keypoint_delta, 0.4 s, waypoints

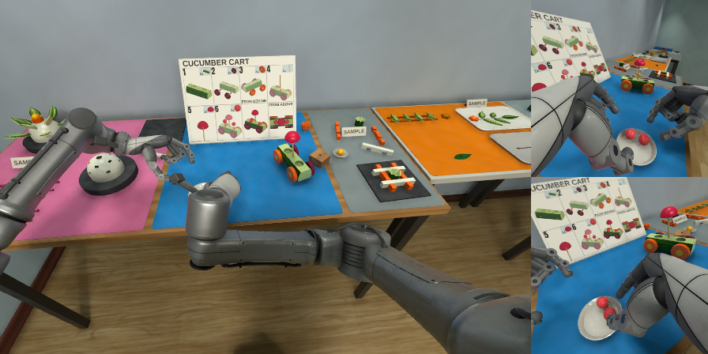R -152 498 448, -52 73 44, 64 0 77, 17, tips 15 27 134, 17 74 135, 7 47 81, -11 44 71. L -241 464 497, 61 71 -34, -63 17 -76, 40, tips 13 -12 129, 16 -90 130, 7 -47 80, -11 -43 71. Base. Camera 557, 0 70 71, 100 0 0

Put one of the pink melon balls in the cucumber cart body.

R488524513503500503497500496t500500500i500500500r500500500 L501500501497501497503499504t500500500i500500501m500500500r500499500 B500500500
